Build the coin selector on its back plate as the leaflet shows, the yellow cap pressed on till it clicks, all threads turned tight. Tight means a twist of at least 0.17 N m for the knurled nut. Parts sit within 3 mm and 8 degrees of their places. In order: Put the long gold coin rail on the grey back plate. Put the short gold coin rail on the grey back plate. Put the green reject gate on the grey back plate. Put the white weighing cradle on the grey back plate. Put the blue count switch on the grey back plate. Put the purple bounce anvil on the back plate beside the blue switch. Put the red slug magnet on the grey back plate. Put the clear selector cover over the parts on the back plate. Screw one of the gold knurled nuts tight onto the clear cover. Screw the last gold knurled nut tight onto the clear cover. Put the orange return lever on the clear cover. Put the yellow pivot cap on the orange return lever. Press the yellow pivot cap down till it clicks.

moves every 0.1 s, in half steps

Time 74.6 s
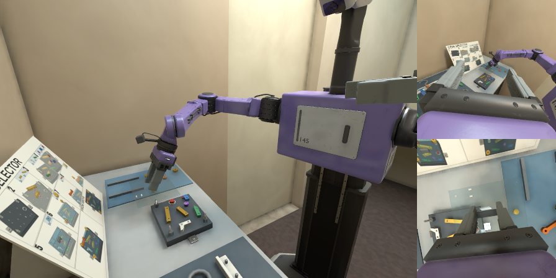C518 R451586398459588477451500587043e498529491 L556504332411509544545503589094e685525312

R604502421
R598502427
R588502435
R567506452
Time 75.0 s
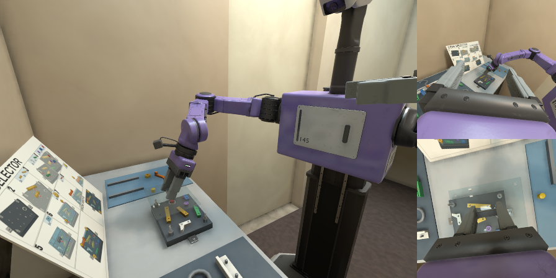C518 R467586386459588477451500587043e495528481 L556504332411509544545503590094e685525312

R545512469
R522516485
R508518494
hold
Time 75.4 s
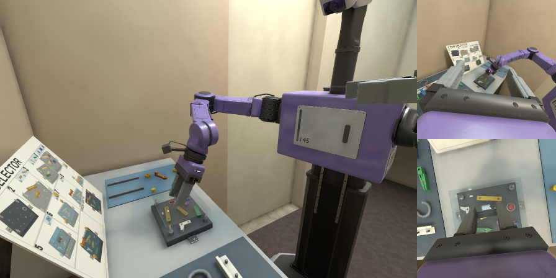C518 R473588381459588477451500587043e494527477 L556504332411509544545503589094e685525312

R500510500
hold
hold
hold
R500504502
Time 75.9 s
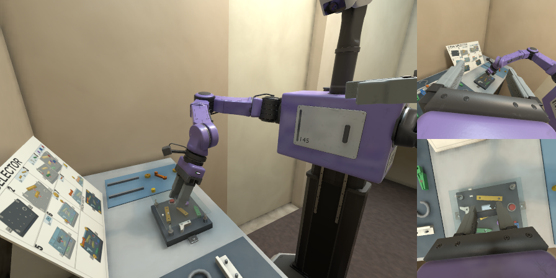C518 R473589381459588477451500587043e494528477 L556504332411509544545503589094e685525312

R498506502
R500510502
R500512502
R500514500
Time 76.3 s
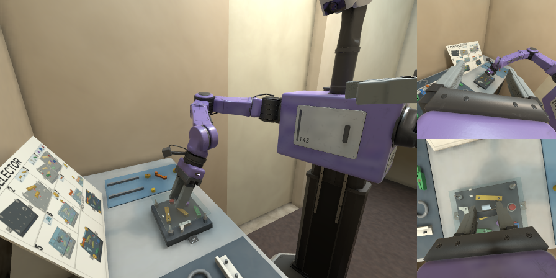C518 R473590382460588477451500587043e494528477 L556504332411509544545503589094e685525312

R500516500
R500518500
R500518500
R500518500e500508500
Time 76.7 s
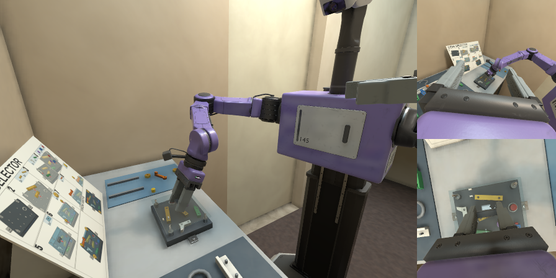C518 R473593382459588477451500587043e494529477 L556504332411509544545503589094e685525312

R500518500e500508500
Re500508498
hold
hold
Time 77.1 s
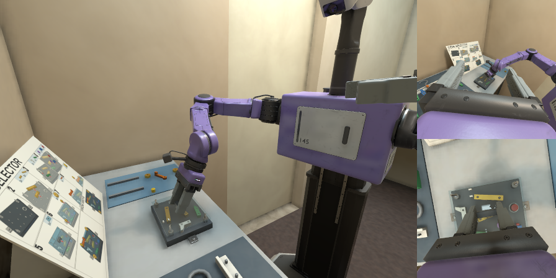C518 R473595382459588477451500587043e494530476 L556504332411509544545503589094e685526312

hold
hold
R500506500500500500510
R500506500500500500507
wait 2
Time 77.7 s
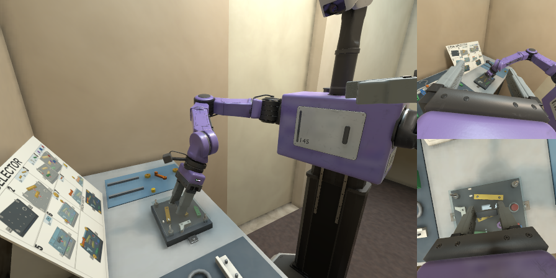C518 R473595382460588477451500587050e494530476 L556504332411509544545503589094e685526312

hold
hold
R500494500
R500480500
R496466504
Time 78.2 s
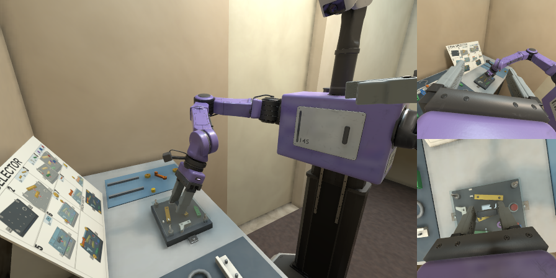C518 R473593382459588477451500587050e494530477 L556504332411509544545503589094e685526312

R490458514502502498500
R477464535504506494500
R462478561506512488500
R445492586507514484500
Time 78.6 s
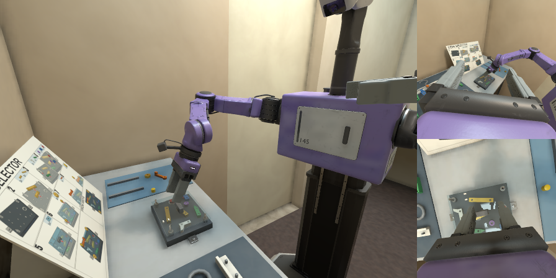C518 R469587388462590480454500589050e495527481 L556504332411509544545503589094e685526312

R433500602509518482500e516506564
R429502608509518480500e516512558
R429504610509520478500
R430504612509518478500
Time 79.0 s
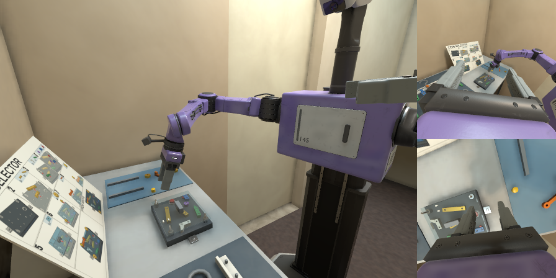C518 R457587406472595489464501593050e498529491 L556504332411509544544503590094e685525312

R428502612509518478500
R428502612507518478500
R427502610507520478500
R429502610507520478500
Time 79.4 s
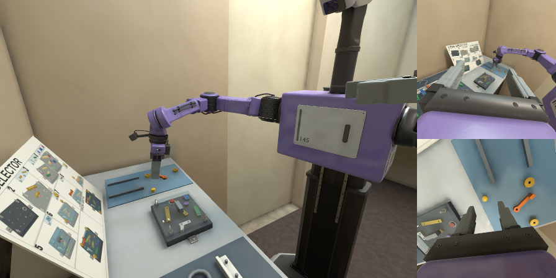C518 R445587425484599495474501597050e500529497 L556504332411509544544503590094e685525312

R427502610507520478500
R431502606505518480500e498508498
R435502598503516482500e496504490
R449512582503512484500e494508486
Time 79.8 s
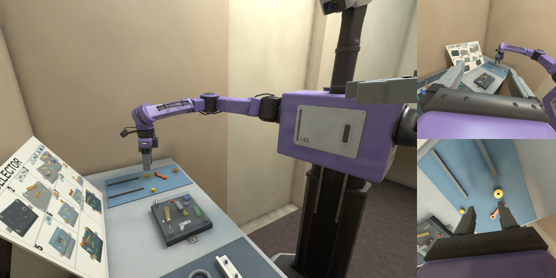C518 R433587443496600499484500599050e500530497 L556504332411509544544503590094e685525312

R464526557504510490500
R479540533502506494500
R490548514
R496542506
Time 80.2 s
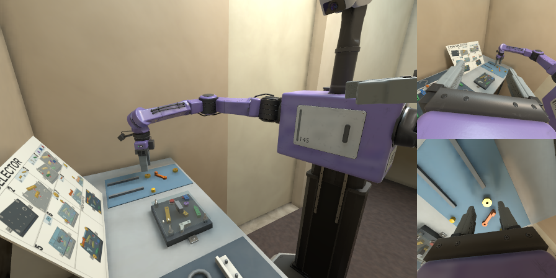C518 R429593449501600500488500599050e499531494 L556504332411509544544503590094e685525312

R500530502
R500516500
hold
hold
hold
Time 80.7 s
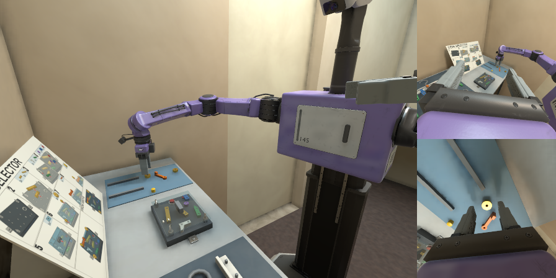C518 R429596449500600500488500599050e499532494 L556504332411509544545503589094e685525312

R502510500500500500487
R502520502
R504532502
R502538502
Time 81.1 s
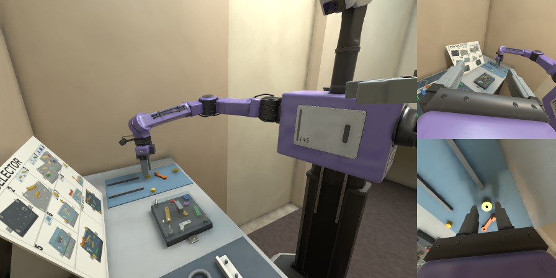C518 R430598449500600500488500599037e499533494 L556504332411509544545503589094e685525312

R502536500
R500530500
R500520500
hold
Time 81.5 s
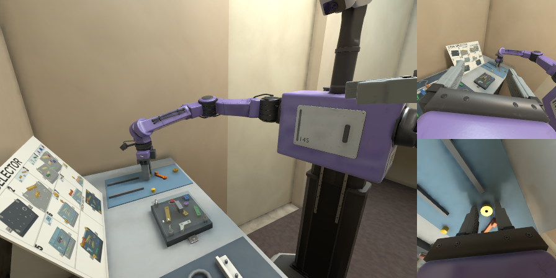C518 R430604449500600500488500599037e499534494 L556504332411509544545503589094e685525312

hold
hold
R500502500500500500463
hold
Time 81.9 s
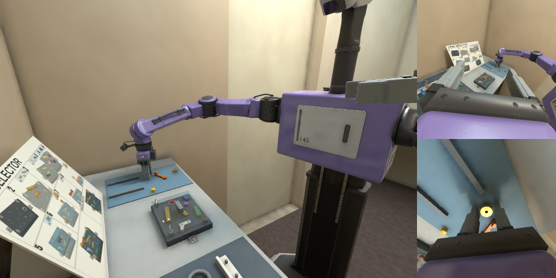C518 R430604449500600500488500599024e499534494 L556504332411509544545503589094e685525312

hold
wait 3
R500492500
R500480500
R504456496500498500500
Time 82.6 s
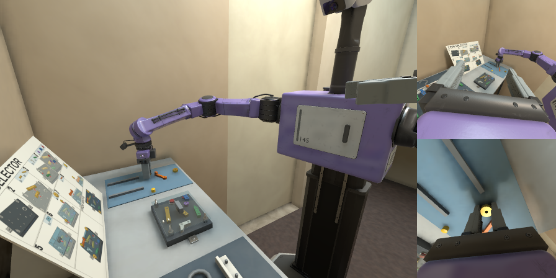C518 R430602449500600500488500599024e499534494 L556504332411509544545503589094e685525312

R510436490500494500500
R527424467500482500500
R548426444500468500500
R568448422500454500500
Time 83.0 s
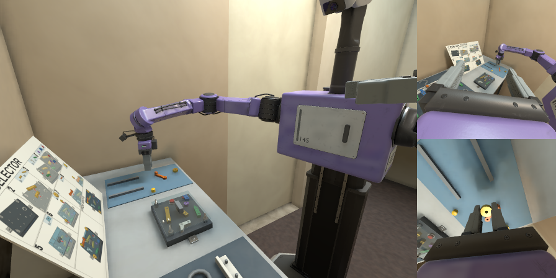C518 R435590443500600500476500597024e500530496 L556504332411509544545503589094e685525312

R579470409500446498500
R585490401500442498500e494498486
R587498399500442498500e491502480
R589504399500442500500
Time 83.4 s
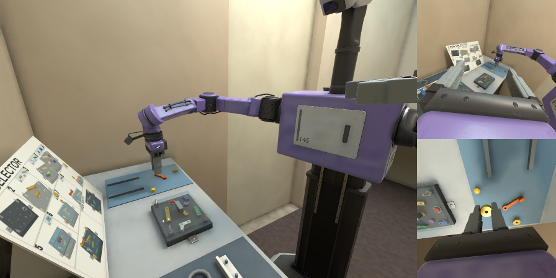C518 R449587427500600500446500584024e499529494 L556504332411509544545503589094e685525312

R589504399500440498500
R589502399500440498500
R589502399500440498500
R589502399498442500500
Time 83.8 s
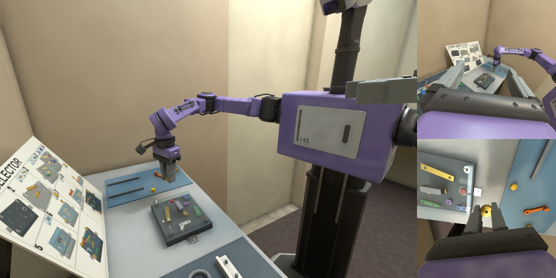C518 R464587410500600501420500560024e497528488 L556504332411509544545503589094e685525312

R589502399498442500500e484496438
R587502399498442500500e486496434
R587502401500442498500e488498426
R587502401500442498500e489500420
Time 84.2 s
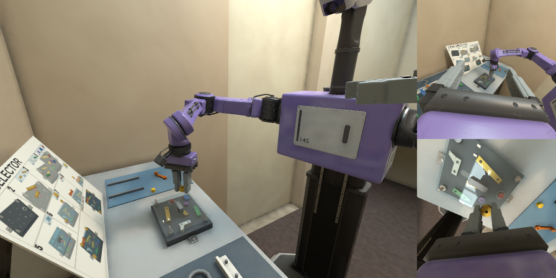C518 R479587393500600500404500529024e494528477 L556504332411509544545503589094e685525312

R587500401500442500500
R581502405498446500500
R573504416498452500500
R554510438498464498500
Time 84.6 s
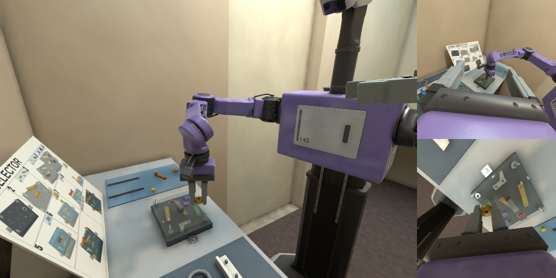C518 R493587377500600500400500499024e494528462 L556504332411509544544503590094e685525312

R535518461500476500500
R517524481500488500500
R508524494
R502518498
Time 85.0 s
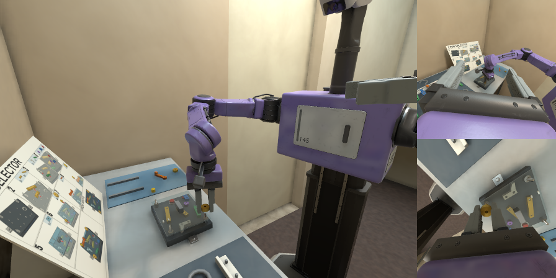C518 R496591374500600500400500491024e494529457 L556504332411509544544503590094e685525312

R500512500
hold
hold
hold
R500506502
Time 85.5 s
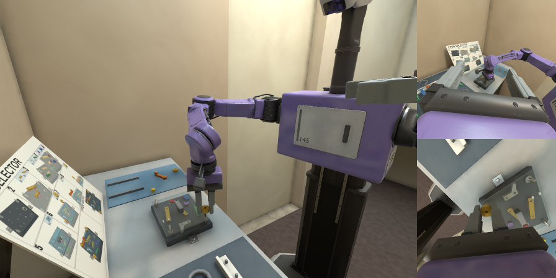C518 R496592374500600500400500491024e494529457 L556504332411509544545503589094e685525312

R498508502
R500510500
R500512500
R500514500e500510500
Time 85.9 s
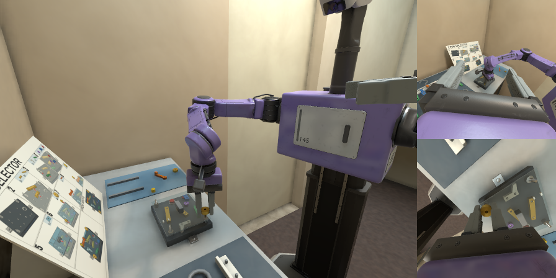C518 R496593374500600500400500491024e494530457 L556504332411509544545503589094e685525312

R500516500
R500518500
R500516500
hold
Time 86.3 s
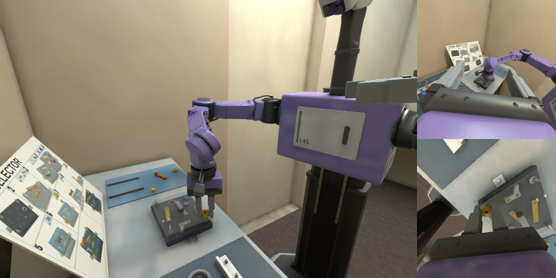C518 R496595374500600500400500491024e494532457 L556504332411509544545503589094e685526312

hold
hold
hold
R500508500500530500500
R500508500500564500500
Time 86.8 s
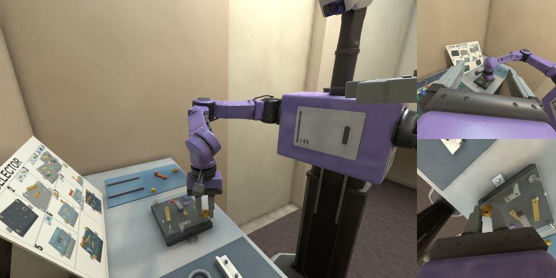C518 R496595374500600500400500498024e494532457 L556504332411509544545503589094e685526312

R500508498500600500500e502478498
R500508498500620500500e502478498
R500508498500632500500
R498508498500636500500
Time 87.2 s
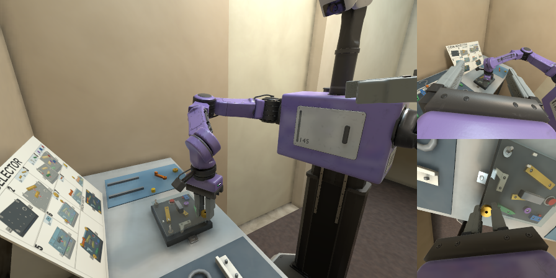C518 R496595374500600500421500562024e494528456 L556504332411509544545503589094e685526312

R498508498500638500500e506466494
R498508498500638500500e506470494
R498508498500638500500e508466492
R498508498502638500500e508468492
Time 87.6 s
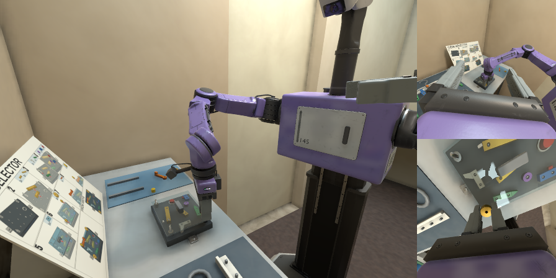C518 R496595374500600500479500598024e495522455 L556504332411509544545503589094e685526312

R496508498502638500500
R496508498502638500500
R496508500500636500500e512462490
R496508500500638502500e514460490
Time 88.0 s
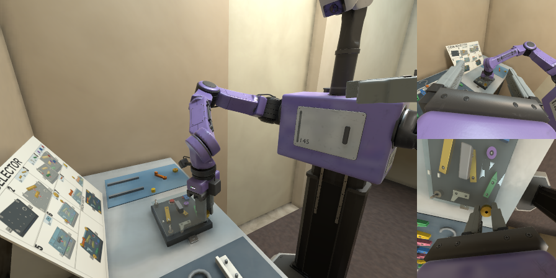C518 R496595374501600500563500577024e497516453 L556504332411509544545503589094e685526312

R496508500502638500500e514464488
R498508500502638500500e515462484
R498508500502638500500e517462483
R498508500502638500500e521458481
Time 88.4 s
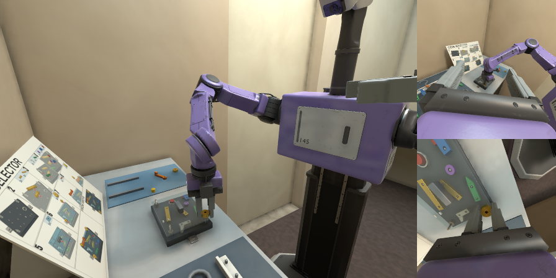C518 R496595374500600500598500519023e499510451 L556504332411509544544503589094e685526312

R498508500502638500500e523458479
R498508500500636500500e525458477
R498508500500636502500e527458477
R498508500500638502500e531456475
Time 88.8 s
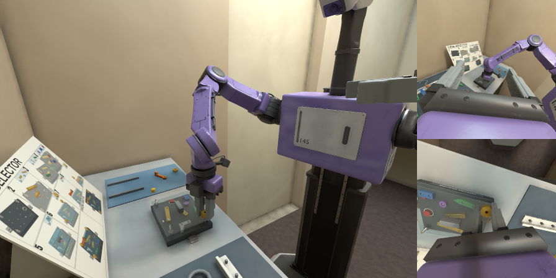C518 R496595374500600500576500435023e503503448 L556504332411509544545503589094e685526312

R498508500502638500500e533458471
R498508500502638500500e535460469
R498508500502638500500e539460467
R498508500500636500500e541462467
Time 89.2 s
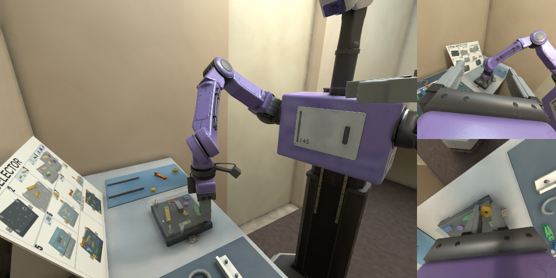C518 R496596374501600500507500400023e509497443 L556504332411509544545503589094e685526312

R498508500500624500500e541466467
R498508498500606502500e535472471
R498508498502570502500e525482479
hold
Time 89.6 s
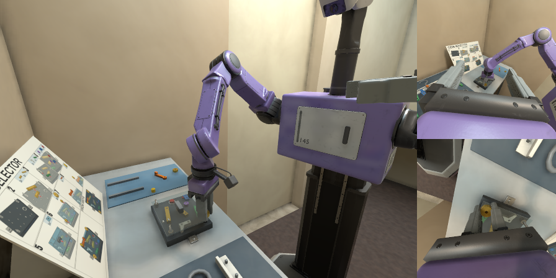C518 R496596373500600500452500412023e515492438 L556504332411509544545503589094e685526312

R498506500500514500500
hold
hold
R498508498500500500510
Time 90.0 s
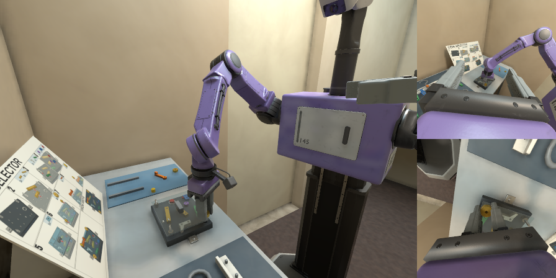C518 R496596374500600500450500414023e515491438 L556504332411509544545503589094e685526312

R498508498500500500508
hold
R498502500
R500500502500494500500
